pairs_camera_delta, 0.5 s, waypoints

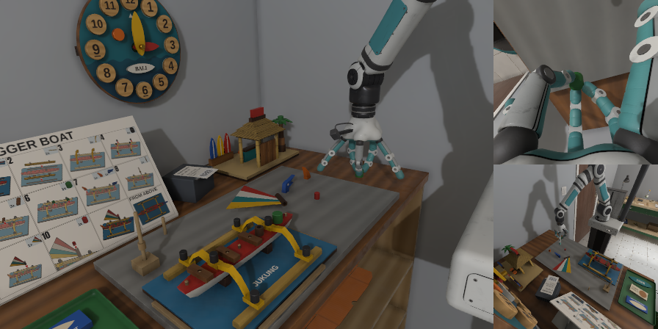R 313 12 913, 6 94 35, 41 -34 85, 16, tips 0 -15 146, 102 -33 138, 10 14 146, -9 13 146, -101 -33 139. Base. Camera 432, -6 -94 -35

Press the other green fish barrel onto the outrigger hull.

position x=-58 y=-30 z=-70 rotation rx=+0.0 ry=+2.1 rz=+1.1 grip=-15 thumb thumb_x=+0 thumb_y=+20 thumb_z=-13 index index_x=-12 index_y=+4 index_z=+6 middle middle_x=-11 middle_y=-15 middle_z=-10 ring ring_x=+11 ring_y=-15 ring_z=-11 little little_x=+9 little_y=+2 little_z=+5
